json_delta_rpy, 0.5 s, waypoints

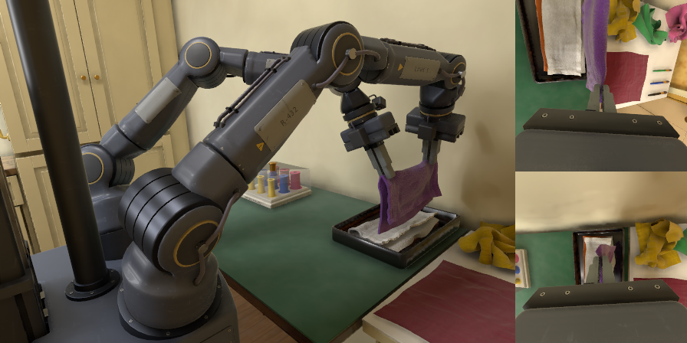R 714 -238 207, 33 18 -93, 7 -98 -17, 5. L 532 -232 208, 15 -39 -91, -6 -92 38, 4. Base. Camera -79 -593 412, 57 78 -27, 79 -61 -7

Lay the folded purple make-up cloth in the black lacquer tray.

{"right": {"position": {"x": 35.3, "y": -4.5, "z": -14.7}, "rotation": {"roll": 0.1, "pitch": -0.1, "yaw": 0.0}, "grip": 0.05}, "left": {"position": {"x": 34.1, "y": -4.3, "z": -14.4}, "rotation": {"roll": -0.2, "pitch": -0.1, "yaw": 0.0}}, "base": {"forward": 0.1, "left": -0.6, "turn_left": 0.0}}
